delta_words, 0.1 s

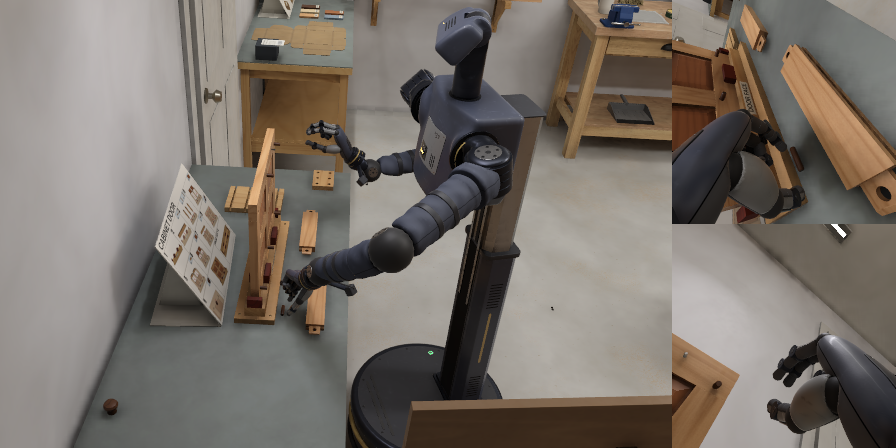R -33 940 1833, -100 -5 3, 5 -100 0, 22, tips 15 29 124, 24 65 125, 6 65 125, -10 40 66, -22 39 60. L -66 1223 1388, -46 88 -9, 4 -8 -100, 29, tips 15 -16 124, 15 -77 125, 6 -44 74, -10 -40 66, -21 -39 60. Base. Camera 1268, 3 56 82, 100 -5 0

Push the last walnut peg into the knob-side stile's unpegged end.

R right 0 open 1t500499500i500501500m500500500r500500500l500500500 L left 5 down 1 away 7 tipaway 2 cw 1 tipright 3 open 1t500501500i500500500m500501500r500500500l500500500 B500500500
